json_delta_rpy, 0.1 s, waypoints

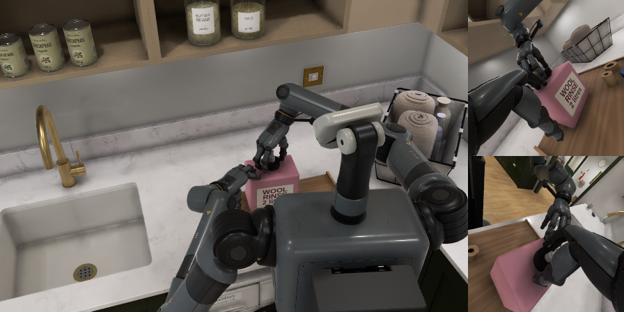R 580 89 1100, -1 0 -100, -60 80 1, 63, tips 17 7 124, 27 87 125, 6 87 124, -13 40 67. L 495 177 1059, 42 -31 -85, -68 51 -53, 96, tips 17 13 122, 29 -103 124, 6 -107 124, -18 -107 121. Camera -619 228 2108, 78 -1 -63, -4 -100 -3

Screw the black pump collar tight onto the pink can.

{"right": {"position": {"x": 2.0, "y": -0.2, "z": 0.0}, "rotation": {"roll": -0.2, "pitch": 0.0, "yaw": -0.1}, "grip": 0.33, "thumb": {"thumb_x": 0.0, "thumb_y": 14.2, "thumb_z": 0.0}, "index": {"index_x": -1.2, "index_y": -13.1, "index_z": 0.0}, "middle": {"middle_x": 0.0, "middle_y": -15.0, "middle_z": 0.1}, "ring": {"ring_x": -0.2, "ring_y": -0.1, "ring_z": -0.9}}, "left": {"position": {"x": -0.5, "y": 0.8, "z": -7.6}, "rotation": {"roll": 0.9, "pitch": 1.5, "yaw": -0.2}, "grip": 0.91, "thumb": {"thumb_x": -0.1, "thumb_y": -0.4, "thumb_z": 0.1}, "index": {"index_x": -0.9, "index_y": 13.3, "index_z": 2.6}, "middle": {"middle_x": 0.0, "middle_y": 1.8, "middle_z": 0.2}, "ring": {"ring_x": 0.0, "ring_y": -0.1, "ring_z": 0.0}}}
